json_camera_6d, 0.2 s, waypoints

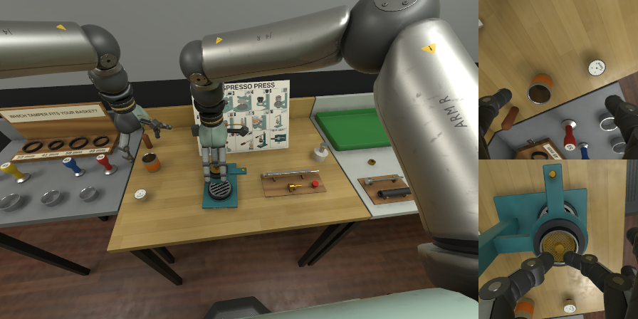R -71 -1 602, 0 68 73, 3 73 -68, 9, tips 0 -14 145, 23 78 145, 0 13 146, -23 78 145. L -311 -46 622, -3 64 77, -44 69 -58, 102, tips 0 61 145, 23 -102 130, 0 -58 147, -23 -101 131. Base. Camera 641, 0 -67 -74
{"right": {"position": [-0.071, -0.001, 0.602], "rotation": [1.000, -0.022, 0.018, 0.028, 0.733, -0.680], "gripper": 0.009, "thumb": [0.000, -0.014, 0.145], "index": [0.023, 0.078, 0.145], "middle": [0.000, 0.013, 0.146], "ring": [-0.023, 0.078, 0.145]}, "left": {"position": [-0.311, -0.046, 0.622], "rotation": [0.900, 0.350, -0.261, -0.435, 0.685, -0.584], "gripper": 0.102, "thumb": [0.000, 0.061, 0.145], "index": [0.023, -0.102, 0.130], "middle": [0.000, -0.058, 0.147], "ring": [-0.023, -0.101, 0.131]}, "base": [0.000, 0.000, 0.000]}

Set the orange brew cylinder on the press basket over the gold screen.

{"right": {"position": [-0.053, -0.015, 0.587], "rotation": [1.000, -0.022, 0.018, 0.028, 0.732, -0.681], "gripper": 0.022, "thumb": [0.000, -0.022, 0.145], "index": [0.023, 0.093, 0.137], "middle": [0.000, 0.020, 0.146], "ring": [-0.023, 0.091, 0.138]}, "left": {"position": [-0.339, -0.063, 0.668], "rotation": [0.985, 0.159, -0.074, -0.170, 0.764, -0.623], "gripper": 0.089, "thumb": [0.000, 0.056, 0.145], "index": [0.023, -0.103, 0.130], "middle": [0.000, -0.050, 0.147], "ring": [-0.023, -0.103, 0.130]}, "base": [0.000, 0.000, -0.001]}
